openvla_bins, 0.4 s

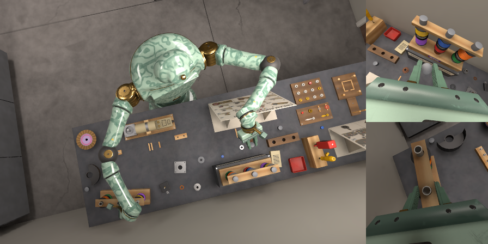R -354 447 1200, -54 12 84, -2 -99 13, 39. L 350 116 1096, 32 70 64, -88 47 -6, 26. Base. Camera 1405, 1 -12 -99

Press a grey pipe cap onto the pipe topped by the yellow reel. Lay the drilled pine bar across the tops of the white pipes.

128 128 128 128 127 130 130 128 128 128 128 128 128 2 128 128 128
